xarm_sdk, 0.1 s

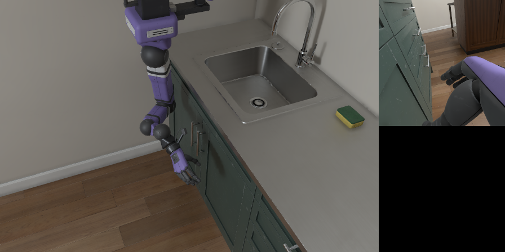R 55 -348 665, 67 -34 -66, -43 -90 2, 80, tips 15 0 122, 21 95 122, 4 95 123, -13 95 120, -28 94 102. Base. Camera -376 -1265 1886, 29 67 -68, 92 -38 1
arm.set_servo_cartesian([55.0, -347.9, 665.1, 178.2, -48.7, -24.2])
arm.set_gripper_position(728)
arm.move_thumb(15.2, 0.0, 122.2)
arm.move_index(21.2, 94.6, 121.7)
arm.move_middle(4.1, 94.8, 122.9)
arm.move_ring(-12.7, 95.5, 119.6)
arm.move_little(-27.8, 94.5, 102.1)
base.move(0.0, 0.0, 0.0)

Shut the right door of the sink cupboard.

finish()
